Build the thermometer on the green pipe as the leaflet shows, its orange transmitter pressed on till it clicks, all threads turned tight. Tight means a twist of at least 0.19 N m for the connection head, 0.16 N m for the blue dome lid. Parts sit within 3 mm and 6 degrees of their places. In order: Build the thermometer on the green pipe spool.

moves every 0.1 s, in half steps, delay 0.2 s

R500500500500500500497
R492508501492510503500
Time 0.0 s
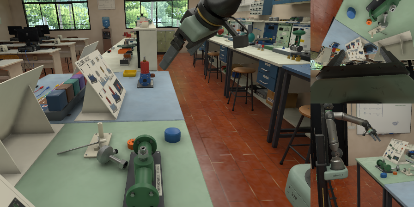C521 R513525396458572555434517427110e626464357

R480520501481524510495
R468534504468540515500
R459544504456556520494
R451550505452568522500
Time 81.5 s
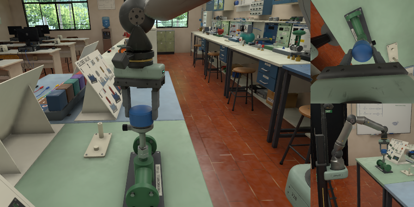C521 R490557378500600500407500537059e576472380

R500504500500606500500e499498489
R500504500500602500500
R500504500500576500500
R500504500500550500500
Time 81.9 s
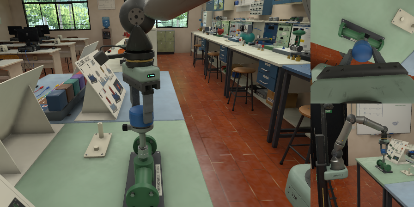C521 R490557378499600500461500592059e576472376

R500504500500538500500
R500504500500536500500
R500504500500536500500
R500504500500540500500
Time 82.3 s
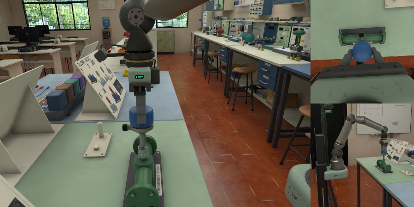C521 R490558378499600500499500600059e576471375

R500504500500564500500
R500504500500592500500
R500504500500604500500
R500504500500606500500
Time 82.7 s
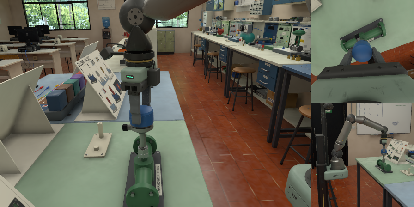C521 R490558378500600500540500592059e576471373

R500504500500606500500
R500504500500606500500
R499504502500606500500
R499504502500606500500
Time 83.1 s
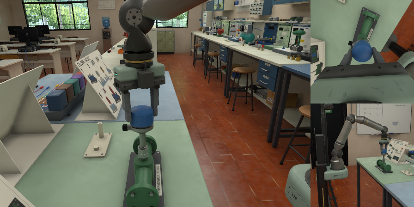C521 R490558378500600501597500526059e575471369

R499504502500606500500e497500495
R499504502500606500500
R499504502500608500500
R499504502500600500500
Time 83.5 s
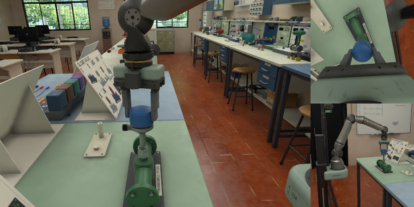C521 R489558378500600500586500448059e574471367

R499504502500562500500
hold
R499504502500504500500
hold
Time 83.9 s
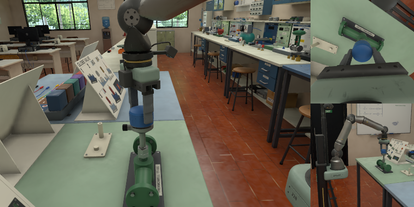C521 R489558378501600500553500415059e574471365

hold
R500500500
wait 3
R500500500500500500510
hold
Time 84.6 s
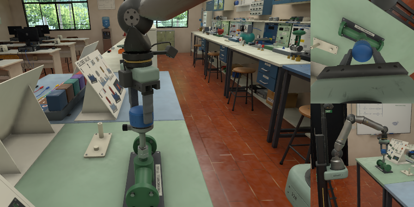C521 R489558378501600500552500415059e574471365

R500500500500496500500
R500502500500464500500
R499504502499424502500
R499504502499404502500
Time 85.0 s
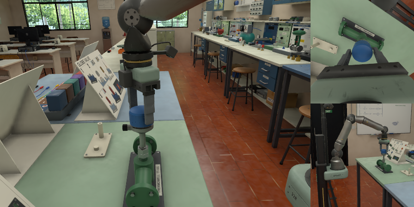C521 R489558378500600500561500421069e574471365

R500502500500400500500
R500500500500398500500
R500500500500398500500
R500500500500398500500
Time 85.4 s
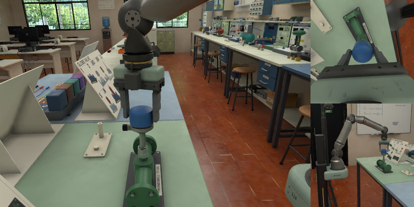C521 R489558378500600500597500474069e574471367

R500500500500398500500
R500500500500398500500
R500500500500398500500
R500500500500398500500
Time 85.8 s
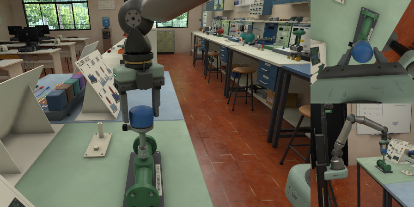C521 R489558378500600500587500550069e575471369

R502500501500398500500e503502521
R502500501500398500500
R500500500500398500500
R500500497500398500500
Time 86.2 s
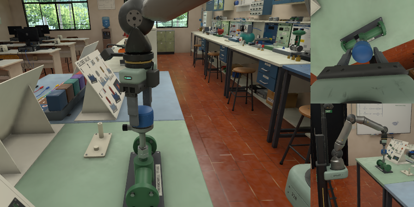C521 R489558378500600500527500596069e575471373

R500500500500402500500
R502500501500422500500
R500500500500448500500
R500500500500464500500
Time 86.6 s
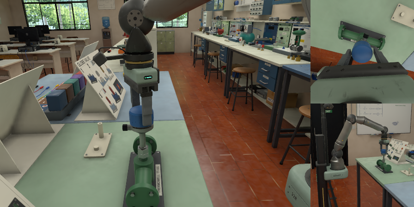C521 R489558378500600500455500589069e576472376

R500500500500468500500
R500500500500466500500
R500500500500464500500
R500500500500444500500
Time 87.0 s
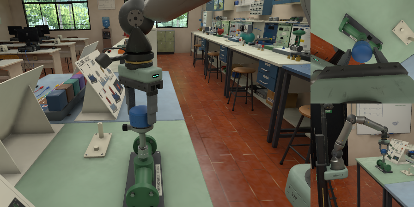C521 R490558378500600500430500572069e576472377

R500500500500416500500
R500502500500402500500e500506524
R500500500500402500500
R502500501500434500500
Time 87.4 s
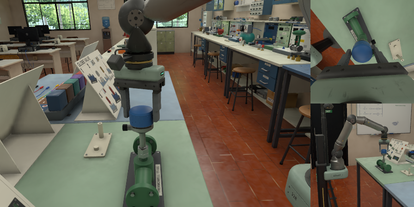C521 R490558378500600500402500519069e576473381

R500500500502474501500
hold
R498500499500500500484
hold
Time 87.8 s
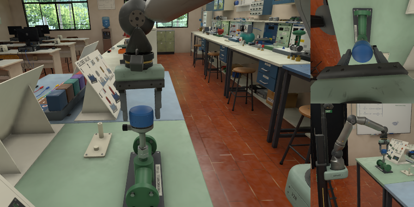C521 R490558379500600500401500489069e576473383

R500500500
hold
R500500500500504500493
R500500500500536500504
R500500500500576500500
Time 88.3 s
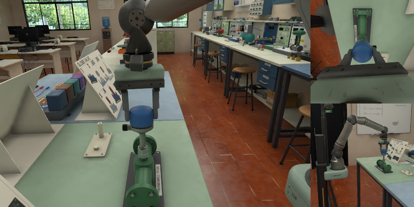C521 R490558378500600500401500489059e576473383

R500500500500596500500
R500500500500600500500
R500500500500602500500
R500500500500602500500
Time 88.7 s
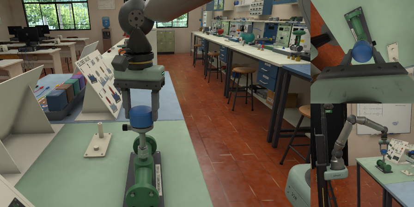C521 R490558378500600500407500536059e576472380

R500500500500602500500
R500500500500600500500
R499500502500578500500
R499500502500550500500
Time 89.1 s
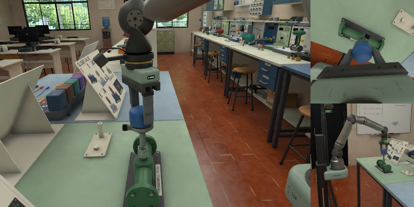C521 R490558378500600500459500591059e575472375

R499500502500536500500
R499500502500534500500
R499500502500534500500
R499500502500536500500
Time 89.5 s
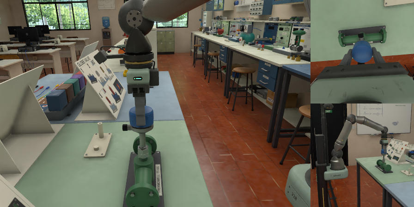C521 R490558378500600500503500600059e575471373

R499500502502556501500e501498498
R499500502502580501500
R499500502500574500500
R499500502500552500500
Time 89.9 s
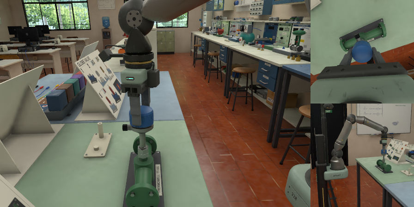C521 R490558378500600500535500594059e575471373

R499500502500538500500
R499500502500534500500
R499500502500532500500
R499500502502534501500
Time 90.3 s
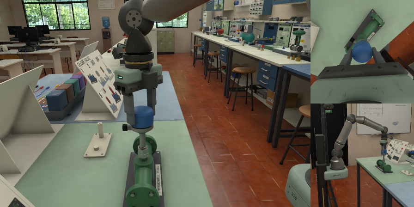C521 R490558378500600500575500567059e575471371

R499500502502556501500
R499500502500584500500
R499500502500598500500
R499500502500602500500
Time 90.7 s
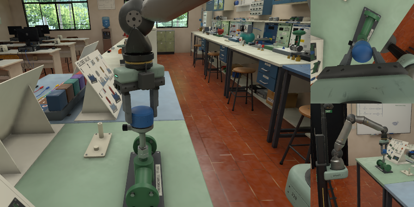C521 R490559378500600500594500534059e575471369

R500500503500602500500
R500500503500602500500
R500500503500602500500
R502500501500602500500
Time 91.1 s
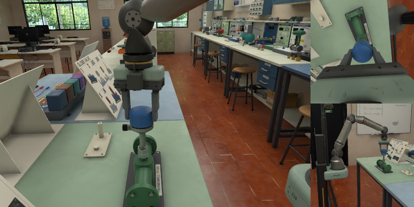C521 R490559378500600500595500468059e574471367

R502500501500602500500e500500494
R502500501500598500500
R502500501500566500500
R502500501500526500500
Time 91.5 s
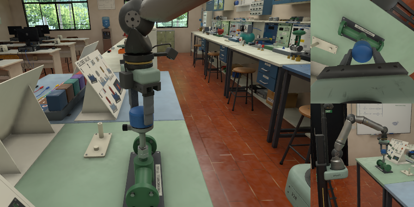C521 R489559378500600500545500411059e574471364

hold
hold
R502500501500500500510
hold
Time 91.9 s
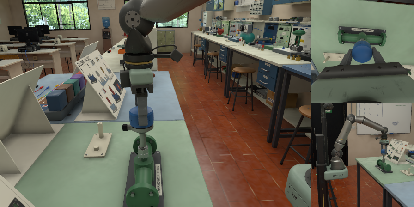C521 R489559378500600500517500401059e574471364

hold
hold
R498500499500484500500
R500500500500444500500
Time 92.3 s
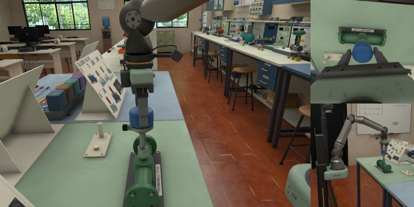C521 R490559379500600500517500401069e574471364

R500500500501412498500
R500500500500400500500
R498500499500398500500
R500500500500398500500
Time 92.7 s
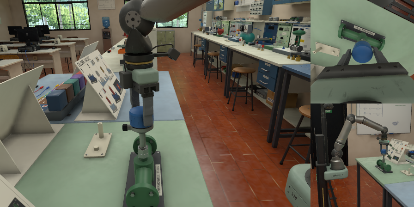C521 R490559379500600500552500414069e574471365

R500500500500400500500
R500500500500400500500
R500500500500398500500
R500500500500398500500
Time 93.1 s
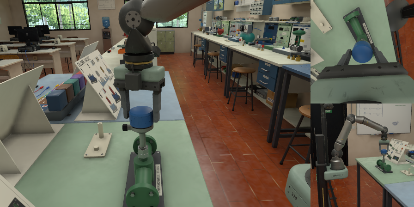C521 R490559378500600500597500475069e575471367

R500500500500400500500e501502520
R500500500500400500500
R500500503500400500500
R500500500500398500500
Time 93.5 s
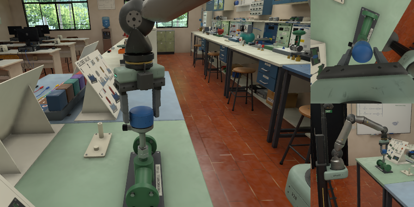C521 R490559378500600500587500549069e575471370

R500500500500398500500
R500502500501400498500
R500500500500400500500
R498500499500398500500
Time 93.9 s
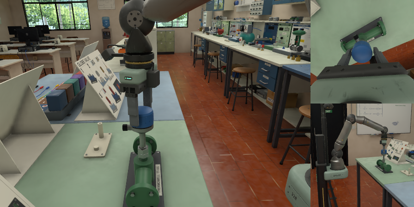C521 R490559379500600500528500596069e575471373

R500500500500398500500
R500500500500400500500
R502500501500410500500e503504521
R501500498500436500500
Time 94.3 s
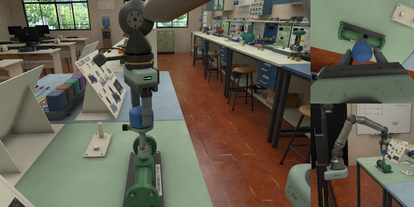C521 R489559378500600500453500588069e575472376

R500500500500458500500
R501500498500466500500
R500500500500468500500
R500500500500468500500
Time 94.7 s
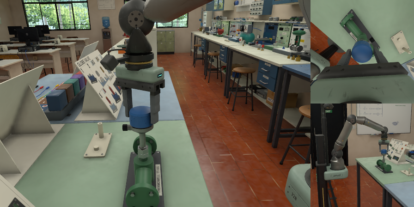C521 R490559378500600500415500553069e576472379

R500500500500456500500
R500500500500430500500
R499500502500424500500
R500500500500456500500
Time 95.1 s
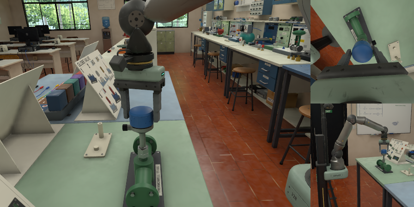C521 R490559378500600500402500520069e576473381

hold
R500500500500498500500
R500500500500500500484
hold
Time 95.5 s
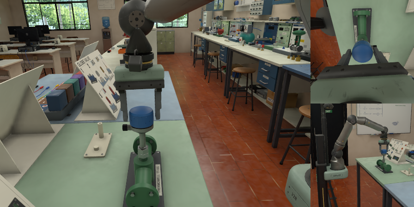C521 R490559378500600500400500492069e576473382

R500500500
hold
R500500500500516500494
R500500500500556500500
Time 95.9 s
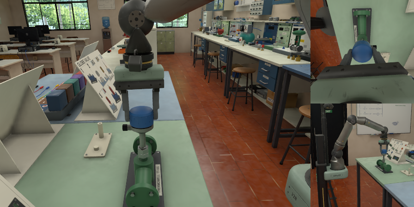C521 R490559379500600500400500492059e576473382

R500500500500588500500
R500500500500600500500
R500500500500602500500
R500500500500602500500
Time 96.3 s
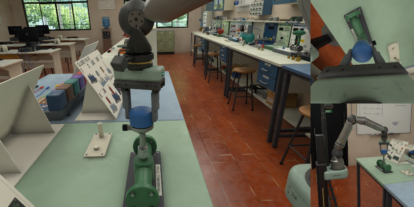C521 R490559378500600500412500547059e576472379

R498500499500602500500
R498500499500602500500e498498490
R499500502500600500500
R499500502500602500500
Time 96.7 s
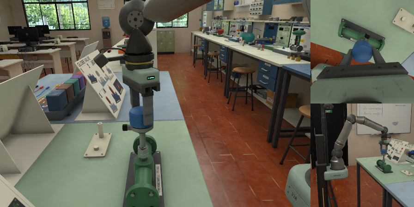C521 R490559378500600500461500592059e576472376

R499500502500602500500
R499500502500602500500
R499500502500602500500
R499500502500602500500
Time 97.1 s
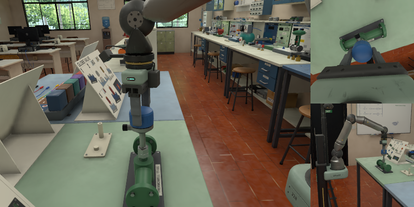C521 R490559378500600500536500593059e575471373

R499500502500602500500
R499500502500602500500
R500500503500602500500
R500500503500602500500
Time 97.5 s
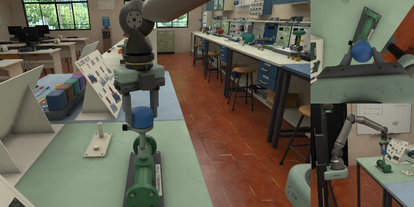C521 R490559378500600500591500541059e575471370

R500500503500600500500
R500500503500602500500
R500500503500602500500e498500496
R500500503500602500500
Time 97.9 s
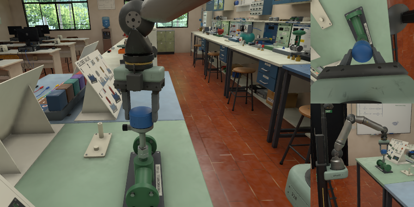C521 R489559378500600500594500466059e575471367

R500500503500602500500
R502500501500602500500
R502500501500586500500
R502500501500546500500
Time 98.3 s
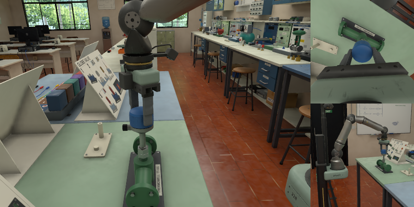C521 R489559378500600500543500410059e574471365

hold
hold
R502500501500500500510
hold
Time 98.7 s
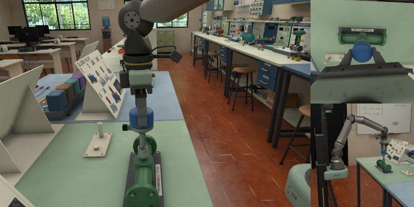C521 R489559378500600500514500401059e574471363

hold
hold
R500500500500496500500
R500500500500462500500
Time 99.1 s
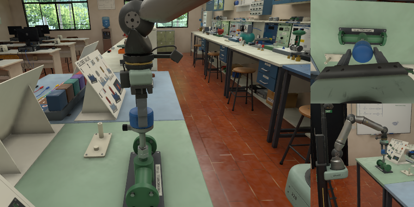C521 R490559379500600500514500401069e574471363

R500500500500420500500
R500500500500400500500
R500500500500396500500
R500500500500394500500
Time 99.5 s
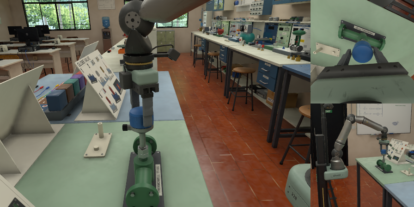C521 R490559379500600500551500414069e574471364

R500500500500394500500
R500500500500396500500
R500500500500396500500e501502520
R500500500500394500500
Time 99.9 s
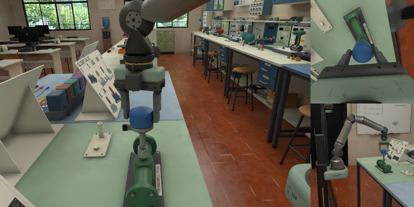C521 R490559379500600500597501477069e575471367

R500500500500394500500
R501500498501394498500
R500502500501396498500
R500500500500396500500
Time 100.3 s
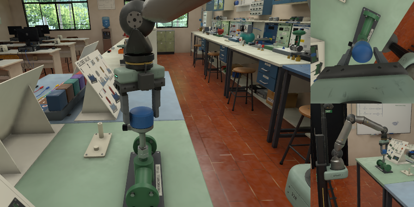C521 R490559378499600500584500554069e575471370

R500500500500394500500
R500500500500394500500
R500502500500396500500
R500500500500396500500
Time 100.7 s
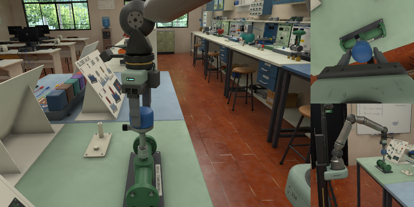C521 R490559378500600500520500598069e575471373

R500500500501394498500e499504523
R500500500501394498500
R499500502500396500500
R500500500500396500500
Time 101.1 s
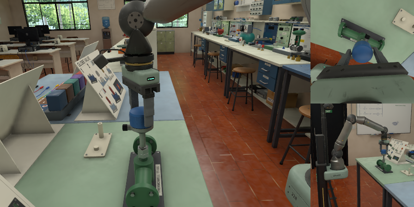C521 R490559378500600500443500582069e575472376

R500500500500398500500
R500500500500430500500
hold
R500500500500496500500
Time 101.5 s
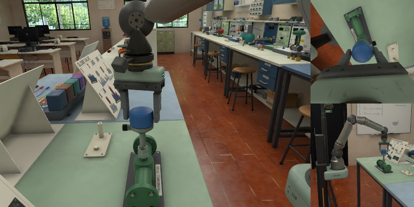C521 R490559378500600500402500517069e576473381

R500500500500500500484
hold
R500500500
hold
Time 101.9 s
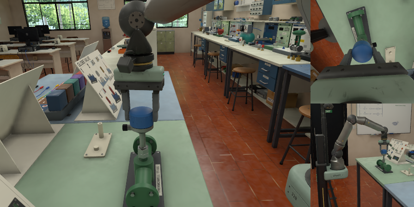C521 R490559378500600500401500515059e576473381

R500500500500504500493
R500500500500536500504
R500500500500578500500
R500500500500600500500
R500500500500606500500
